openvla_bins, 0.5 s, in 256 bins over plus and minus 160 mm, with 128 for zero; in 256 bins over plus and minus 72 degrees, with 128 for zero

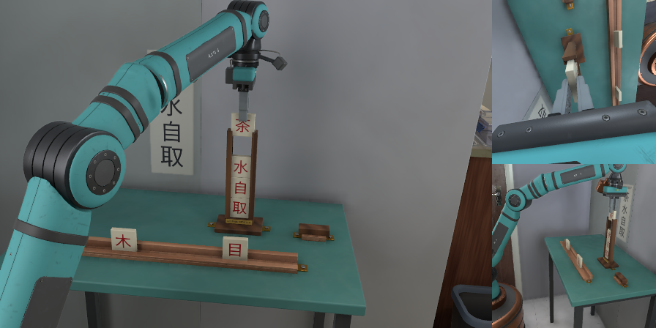R -6 -119 1162, -4 94 35, -9 35 -93, 11. Camera 612, 4 -93 -36

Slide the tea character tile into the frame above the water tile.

127 160 140 128 128 128 0
